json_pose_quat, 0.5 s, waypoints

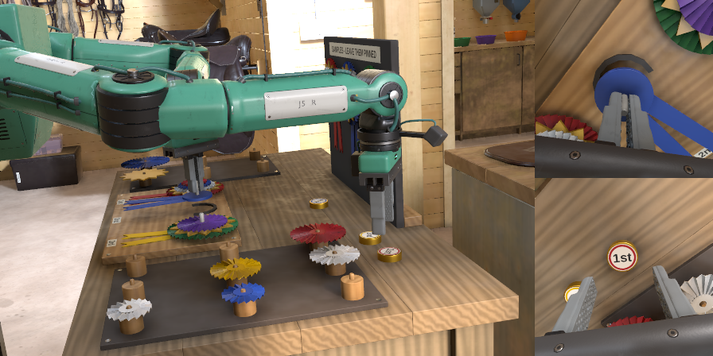R 725 -487 946, 0 -1 -100, -51 -86 1, 60. L 441 -122 949, 0 0 -100, -86 -51 0, 6. Base. Camera 401 -1429 1281, 14 96 -24, 98 -17 -8
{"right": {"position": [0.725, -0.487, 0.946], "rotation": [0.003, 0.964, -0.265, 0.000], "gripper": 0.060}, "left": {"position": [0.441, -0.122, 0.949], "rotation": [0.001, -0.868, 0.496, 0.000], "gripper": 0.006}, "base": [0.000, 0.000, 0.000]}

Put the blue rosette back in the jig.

{"right": {"position": [0.726, -0.486, 0.945]}, "left": {"position": [0.441, -0.122, 0.932], "rotation": [0.001, -0.866, 0.499, -0.001], "gripper": 0.000}}
